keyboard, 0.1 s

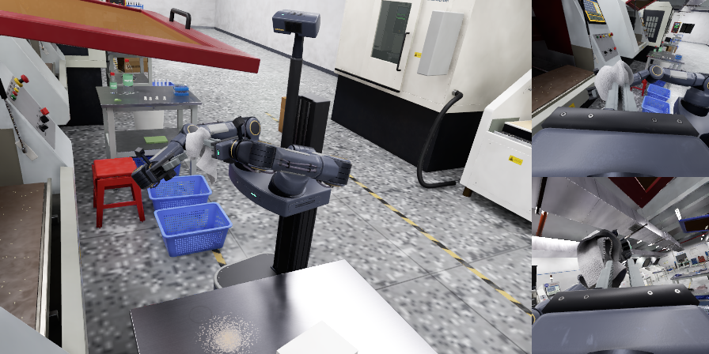R -231 521 1182, 67 -58 -47, -44 20 -88, 26. L -136 447 1165, -73 14 67, 67 0 74, 7. Camera 1686, 4 43 90, 100 -9 0

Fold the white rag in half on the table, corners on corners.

R> d7 r5 s7 L> x2
